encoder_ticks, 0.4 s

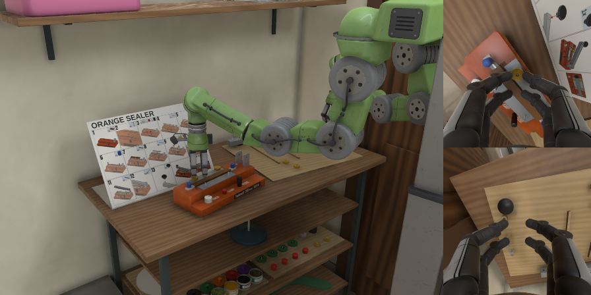R joints 25 -28 89 54 114 155 24, 421 -359 135, 0 0 -100, 43 90 0, 28, tips 18 -22 146, 18 22 146, -18 22 147, -18 -22 147. L joints 10 9 57 41 128 138 -102, 572 284 95, 0 0 -100, 78 -63 0, 15, tips 19 16 147, 18 -15 146, -18 -15 147, -18 15 147. Torso joints 700. Base. Camera -375 1157 716, 64 -67 -38, -72 -69 -1
2338,1727,3063,2667,3342,3815,2316,28,18,-22,146,18,22,146,-18,22,147,-18,-22,147,2162,2155,2698,2520,3499,3619,893,15,19,16,147,18,-15,146,-18,-15,147,-18,15,147,700,0,0,2048

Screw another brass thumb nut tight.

2338,1727,3063,2667,3342,3815,2316,28,18,-22,146,18,22,146,-18,23,147,-18,-22,147,2156,2229,2564,2605,3461,3669,1469,16,19,16,147,18,-16,146,-18,-16,147,-18,15,147,700,0,0,2048
